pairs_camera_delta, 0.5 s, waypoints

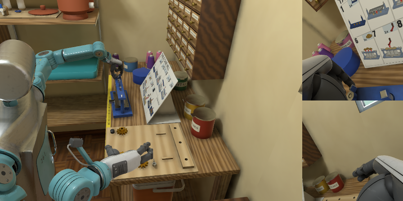R -67 137 655, -4 -15 99, 100 -2 4, 96, tips 15 -12 123, 21 106 124, 4 106 125. L -210 -155 1402, 0 84 54, -65 41 -64, 23, tips 16 -21 124, 14 -76 125, 6 -43 74. Base. Camera 1616, 3 -84 -54

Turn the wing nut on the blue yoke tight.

R: position x=+0 y=+0 z=+0 | L: position x=-30 y=+8 z=-14 rotation rx=+0.0 ry=-1.3 rz=-1.0 grip=-2 thumb thumb_x=+0 thumb_y=-1 thumb_z=+0 index index_x=+1 index_y=+4 index_z=+0 middle middle_x=+0 middle_y=+0 middle_z=+0 | base forward=+0 left=+0 turn_left=+0.0
